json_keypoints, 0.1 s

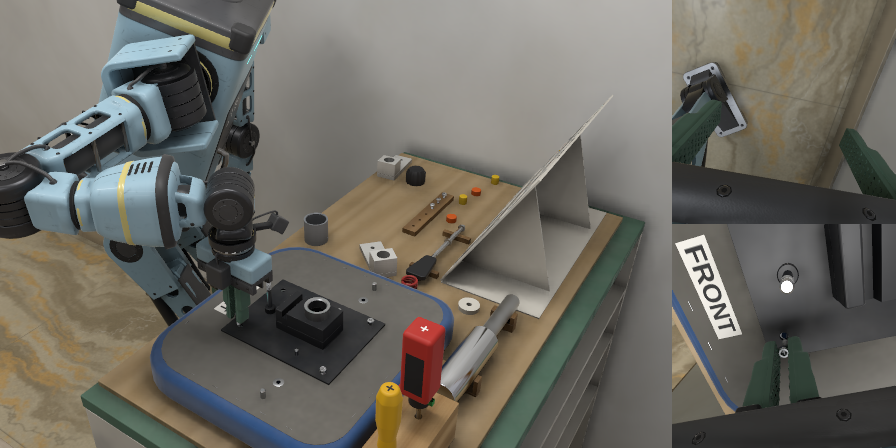R 200 -531 942, -3 1 -100, 86 -51 -3, 9. L -24 279 340, -4 9 -100, 50 87 6, 110. Base. Camera 417 -1365 1648, -6 84 -54, 100 7 0
{"right": {"points": [203.5, -532.3, 1062.1, 187.5, -523.3, 942.6, 212.8, -538.4, 941.7]}, "left": {"points": [-19.0, 268.6, 459.9, 8.3, 335.6, 344.2, -56.4, 223.1, 336.8]}, "base": [0.0, 0.0, 0.000]}

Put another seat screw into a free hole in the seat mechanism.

{"right": {"points": [205.2, -530.9, 1058.1, 193.1, -524.1, 938.5, 210.3, -534.4, 937.8]}, "left": {"points": [-19.1, 268.6, 459.9, 8.3, 335.6, 344.2, -56.5, 223.2, 336.8]}, "base": [-0.1, 0.0, 0.000]}
